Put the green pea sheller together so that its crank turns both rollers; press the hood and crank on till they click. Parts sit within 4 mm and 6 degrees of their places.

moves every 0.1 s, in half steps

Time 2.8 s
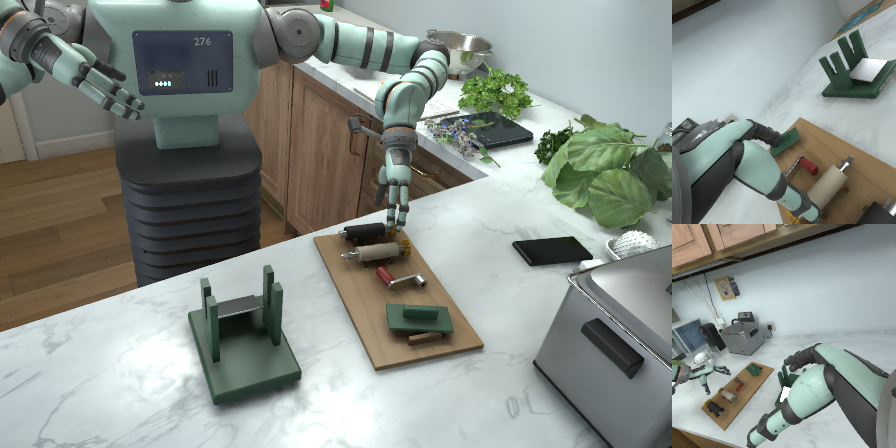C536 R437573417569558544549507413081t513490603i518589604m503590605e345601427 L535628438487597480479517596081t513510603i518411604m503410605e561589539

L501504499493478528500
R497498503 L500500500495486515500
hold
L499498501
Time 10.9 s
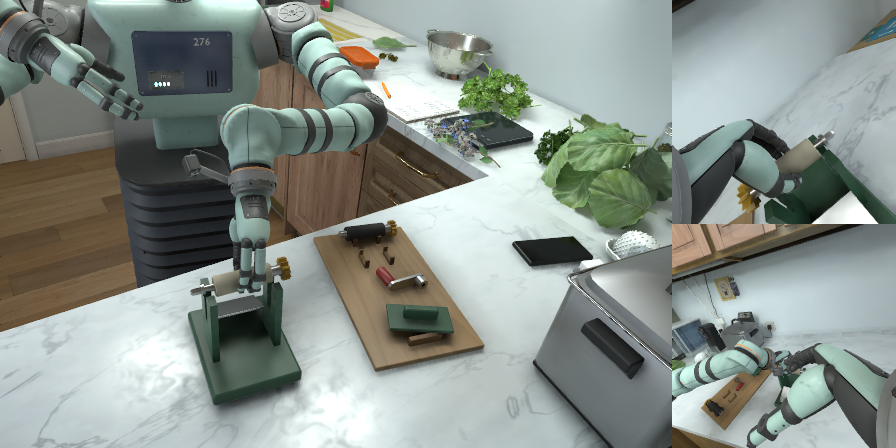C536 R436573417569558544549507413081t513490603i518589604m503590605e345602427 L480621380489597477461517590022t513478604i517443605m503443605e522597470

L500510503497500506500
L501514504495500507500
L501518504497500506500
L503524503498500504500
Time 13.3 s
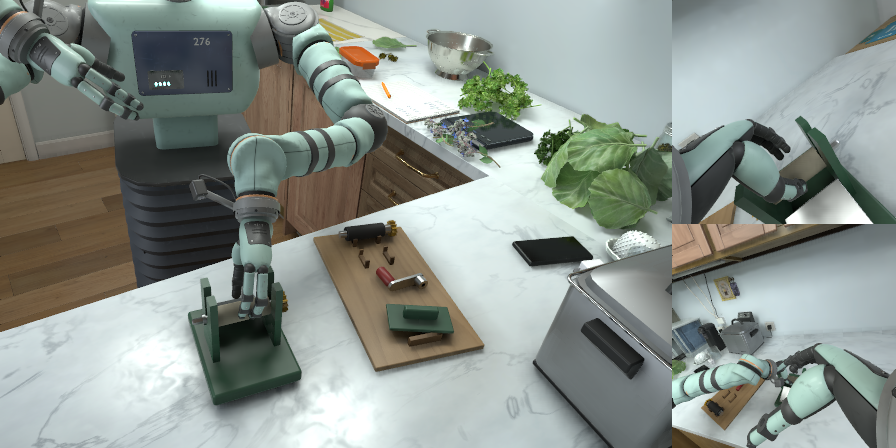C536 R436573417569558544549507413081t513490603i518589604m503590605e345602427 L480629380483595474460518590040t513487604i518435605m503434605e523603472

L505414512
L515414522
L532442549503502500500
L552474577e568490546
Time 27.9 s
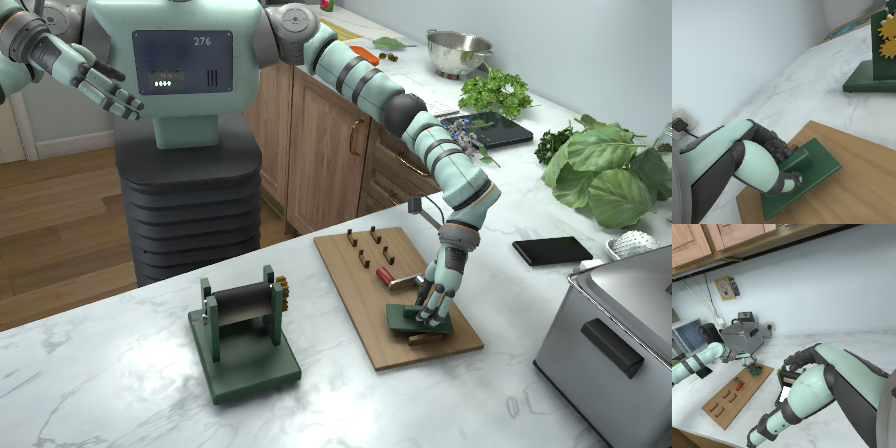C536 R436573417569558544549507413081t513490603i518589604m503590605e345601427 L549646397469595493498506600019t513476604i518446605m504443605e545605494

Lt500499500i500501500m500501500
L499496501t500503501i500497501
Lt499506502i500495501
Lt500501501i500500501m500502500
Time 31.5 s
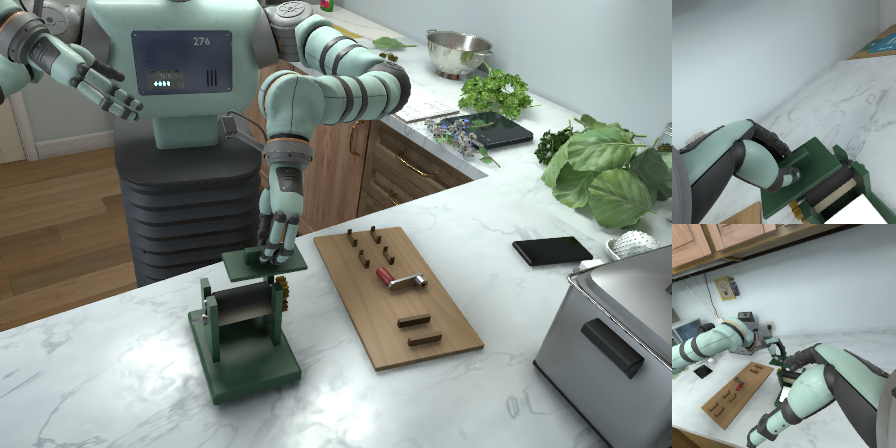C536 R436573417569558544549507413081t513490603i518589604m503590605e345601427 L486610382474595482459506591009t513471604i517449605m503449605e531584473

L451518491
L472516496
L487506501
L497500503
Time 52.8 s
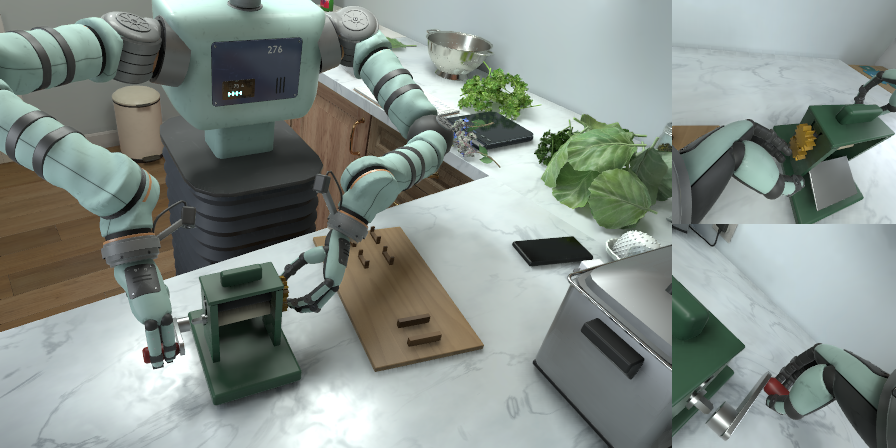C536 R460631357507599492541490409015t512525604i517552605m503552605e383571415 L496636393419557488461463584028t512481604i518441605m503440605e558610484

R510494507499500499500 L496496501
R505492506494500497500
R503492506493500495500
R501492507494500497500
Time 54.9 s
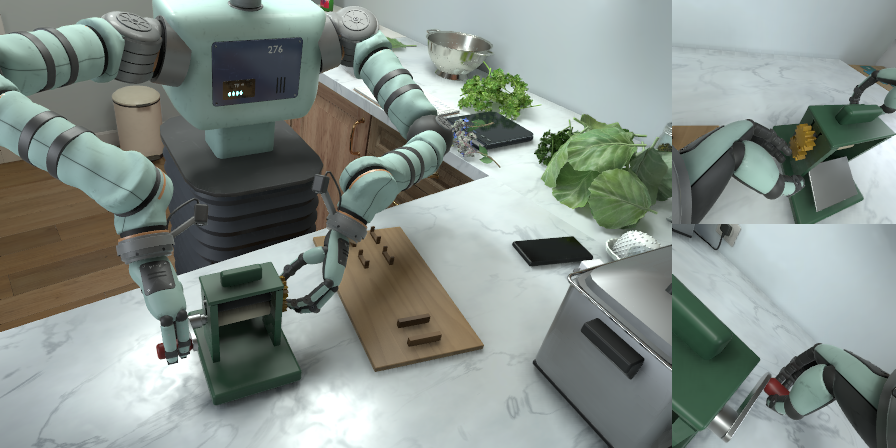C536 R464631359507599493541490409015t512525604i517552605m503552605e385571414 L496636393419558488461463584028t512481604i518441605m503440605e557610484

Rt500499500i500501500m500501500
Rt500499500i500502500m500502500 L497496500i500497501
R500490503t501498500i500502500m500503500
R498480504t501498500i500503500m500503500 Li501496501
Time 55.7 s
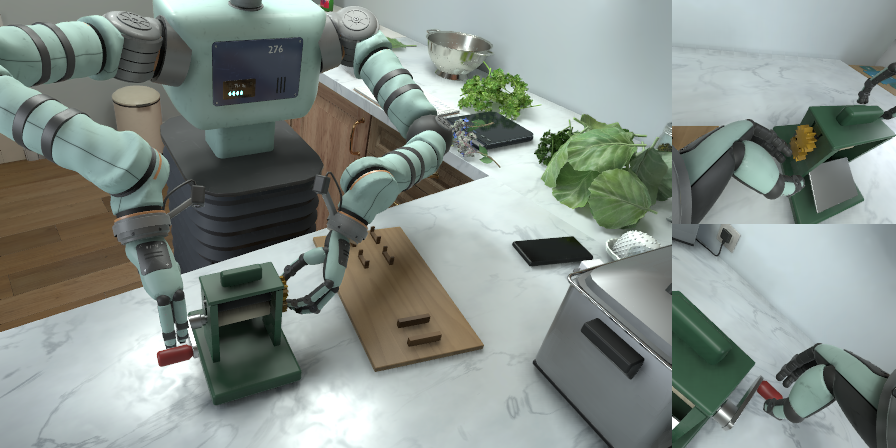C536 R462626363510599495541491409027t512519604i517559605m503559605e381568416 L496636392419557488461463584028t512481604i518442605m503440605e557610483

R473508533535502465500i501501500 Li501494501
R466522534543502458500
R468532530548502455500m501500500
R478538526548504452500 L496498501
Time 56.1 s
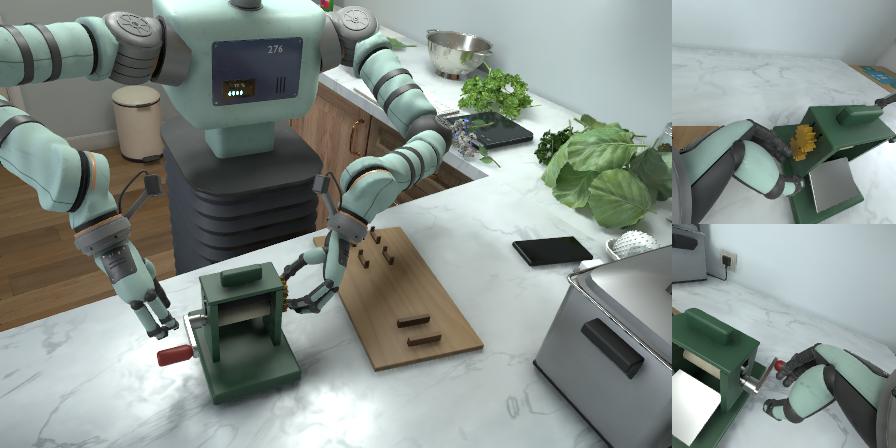C536 R457630371538589524539508408028t512519604i518560605m503559605e371571422 L496636392419557488461463584028t512481604i518441605m503440605e557610483

R489532521543504458500 Li501494501
R498520515529502470500
R507508513518502481500
R510502510
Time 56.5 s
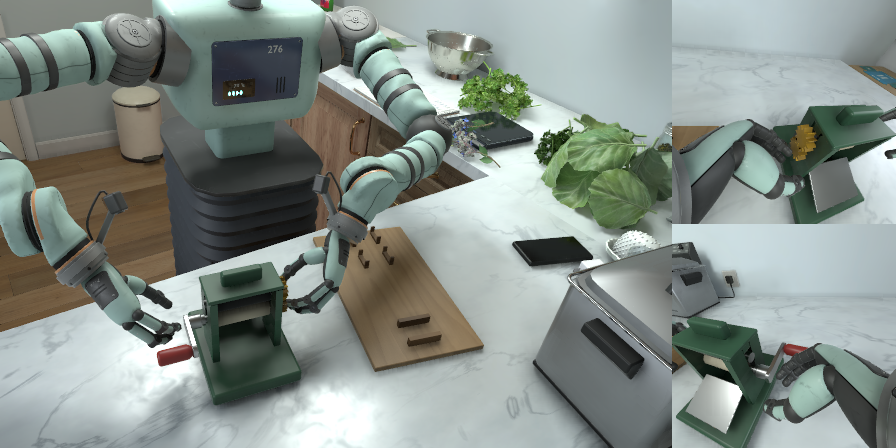C536 R457635374558570542541520411028t512519604i518560605m504559605e368579423 L496636392419557488461463584028t512481604i518441605m503440605e557610483

R511498509 L494498500i501493501
R511498509 L490498498
R514498509 L486498497
R517498512 L483498497i502492501
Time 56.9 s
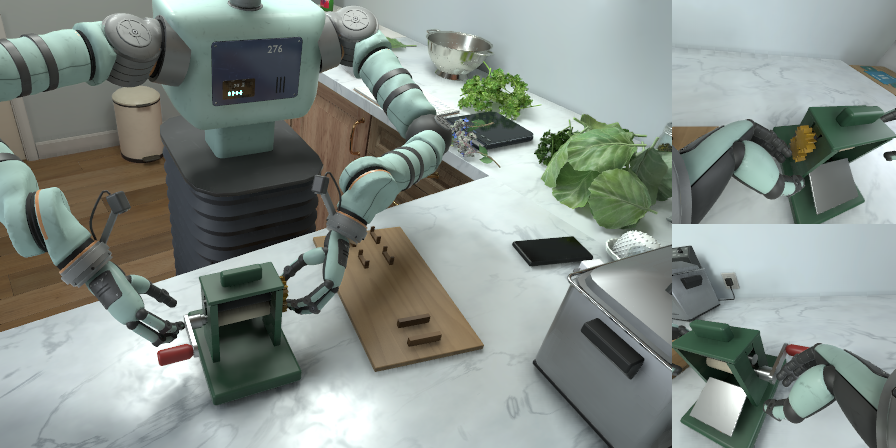C536 R458634375558570542540520411028t512519604i516559605m504559605e368579423 L496636392419558487460463584027t512481604i517443605m503440605e557610483

R518500513 L479498495
R521500514 L476498495i503490502
R522500515 L475498496i503488502
Ri503502501
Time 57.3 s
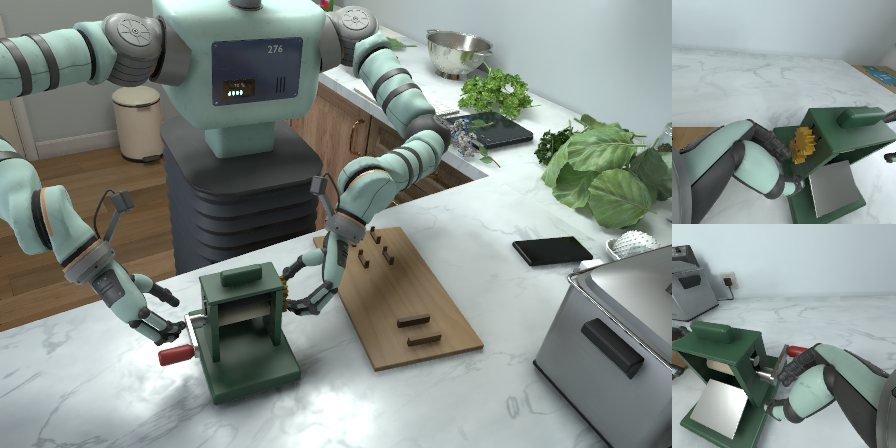C536 R458634375559570541539520410028t512519604i515558604m504559605e369578423 L496636391420558487459463584026t512481604i516444604m503440605e556610483

R515502513i504502502 L477498499i504486503
R510502510i505502502 L484498504
R504502507i505502502 L490498504i505485503
R503502506 L494500503500504503500i505486502
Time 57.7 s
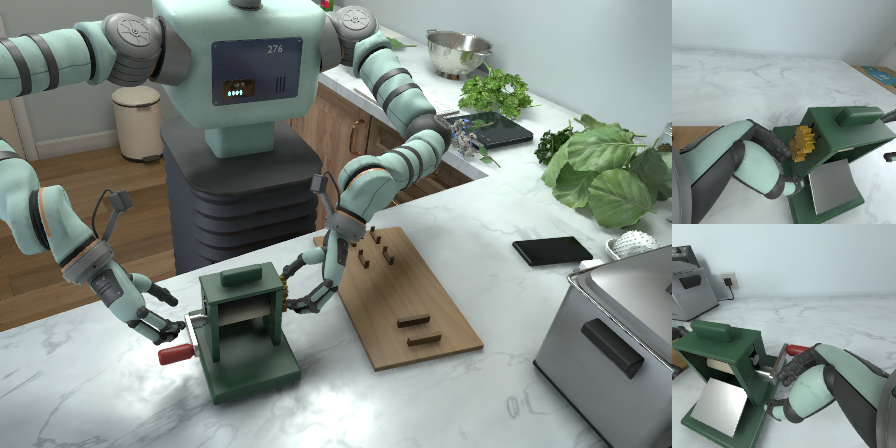C536 R458634375559570541539520410028t512519604i517559605m504560605e368578423 L496636392420558487460463584028t512481604i516442605m503440605e557610483

R499500501i505502501 L496500501i506487502
R493498498 L496498501
R490498498i503501500 Li505487501
hold
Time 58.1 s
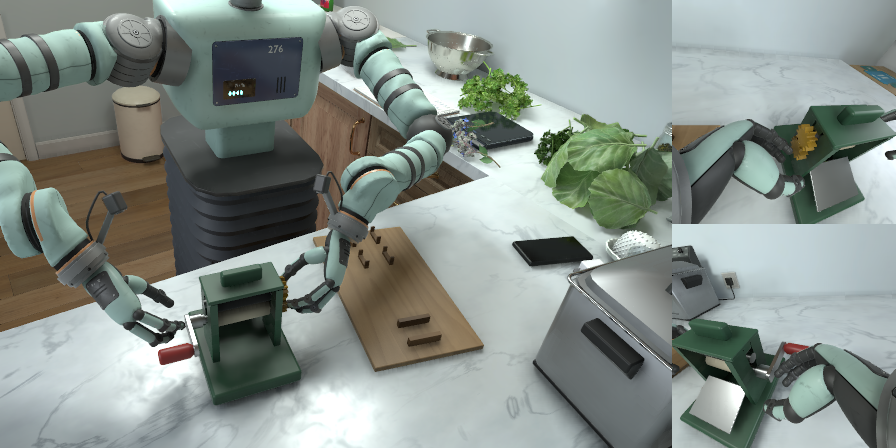C536 R456635375558569542541520411029t512519604i521561606m504560605e368579423 L496636393419557488461463584029t512481604i519439606m503440605e557610484

Ri497499499 Li503489500
Li503490500
Li502491500
hold
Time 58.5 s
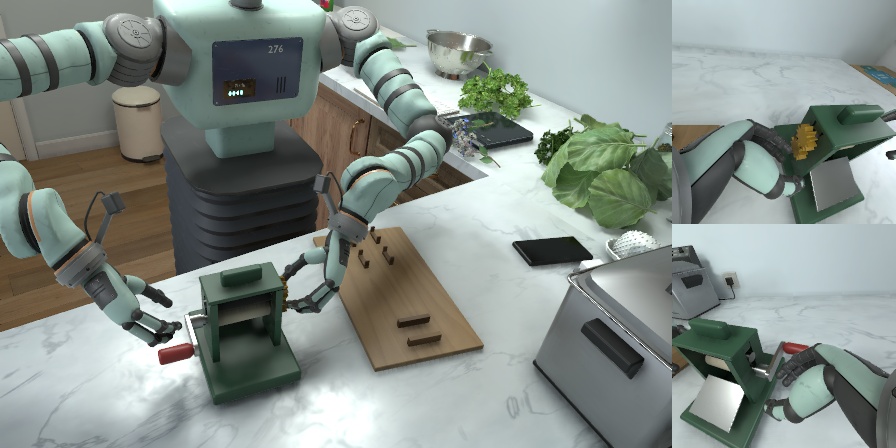C536 R456635375558569543541520411029t512519604i518560605m504560605e368579424 L496636393419557488461462584029t512481604i519438605m503440605e557610484

Ri499500500 Li501492501
R499498499
Li501493501
R497500500 L493498498i501493501
Li501494501
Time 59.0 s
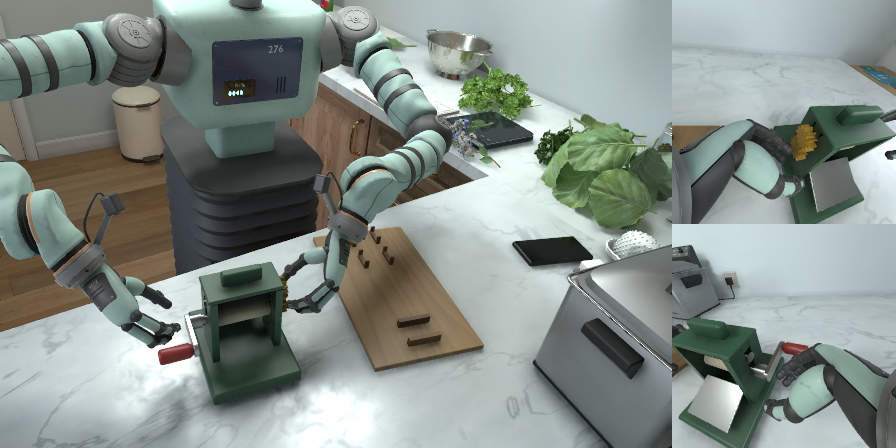C536 R456635374558569543541520411029t512519604i517560605m504560605e368579423 L496636393419557488461463584029t512481604i519439606m503440605e557610483

Li500494501
R497496500t500497500i500503500m500503500 L494498500t500503500i500491500m500497500
R487494501500504500500t500492500i500508500m500509500 L501496507t500508500i500484499m500492500
R474490502500508500500t500487500i500513500m500514500 L511490517t500514500i501477498m500486500
R459478503500514500500t500487500i500513500m500513500 L526478534t500513500i500486498m500487500
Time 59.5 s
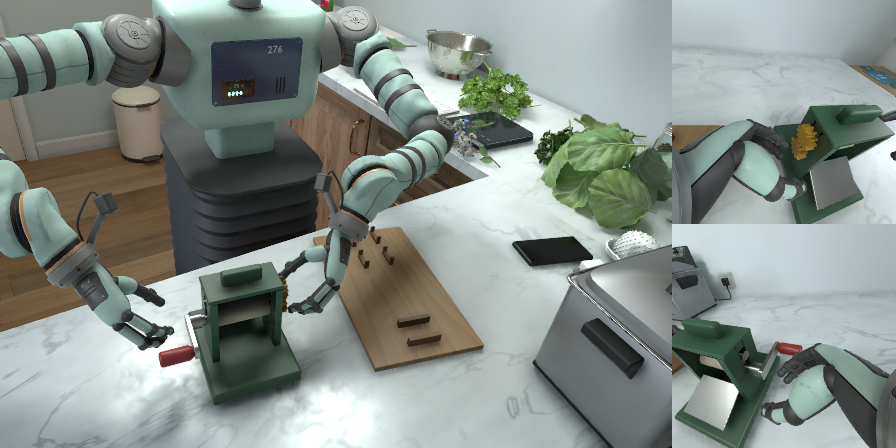C536 R453634374559569541538521410042t512512605i518567606m504567606e366578425 L497635394419557488461463584046t512488604i518425605m503433606e559610485

R447466508500522500500 L538468547i499498500
R437450515500528500500 L542452557i499505501
R431440517500532500500 L540440564
R439440516500530500500 L533440556
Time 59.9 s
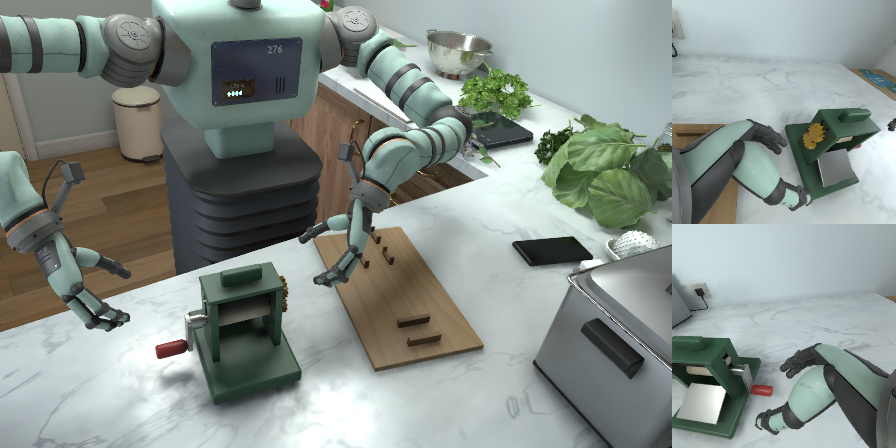C536 R440625375567569528519520404059t512504604i518575605m504575605e357567436 L505626405419557487461463584060t512496604i518423605m503425605e570607493

R453448514500524500500 L525448545
R466462510500516500500 L516460532
R479474506500510500500 L511472520
R491486505 L508486512
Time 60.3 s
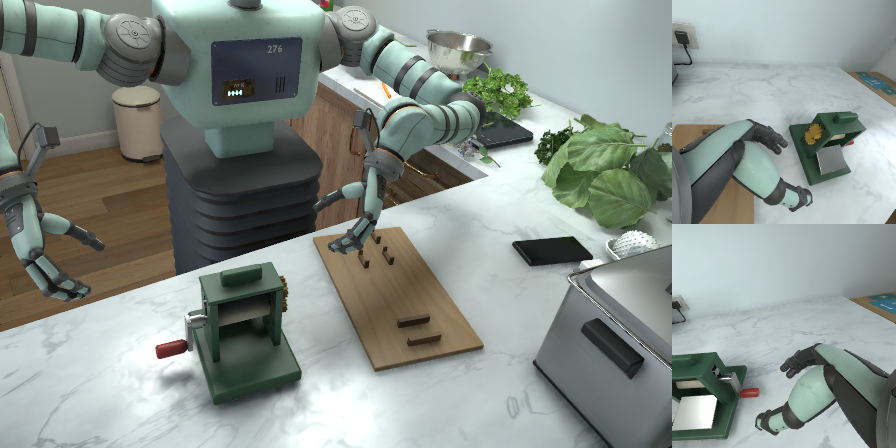C536 R431617377570569518505520402059t512503604i518575605m504575605e353559444 L509618412419557488461463584059t512496604i518424606m503425605e576602498

L503494506
R500496503500500500500
hold
hold
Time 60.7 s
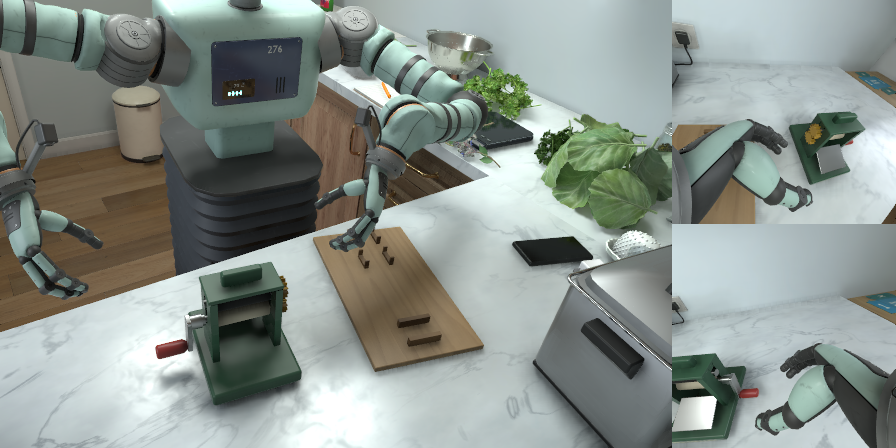C536 R431616377570569518505520402059t512503604i518575605m504575605e353559445 L509617412419557488461463584059t512496604i518424606m503425605e576602498

hold
hold
hold
hold
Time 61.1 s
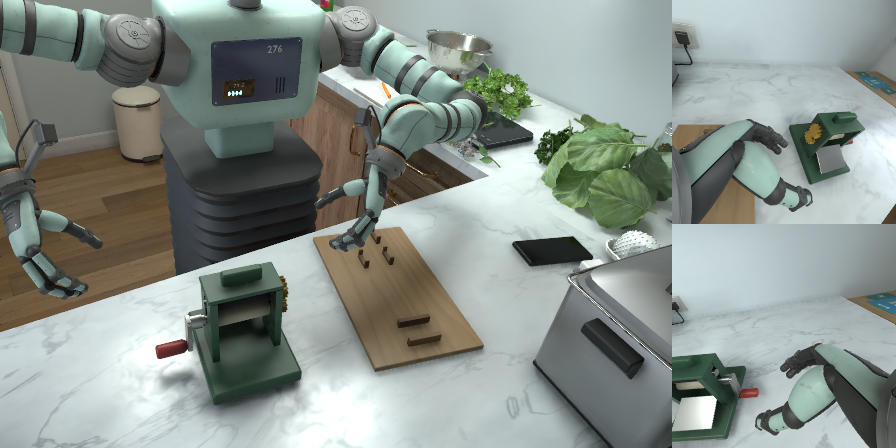C536 R431616377570569518505520402059t512503604i518575605m504575605e353559445 L509617412419557488461463584059t512496604i518424606m503425605e576602498

done
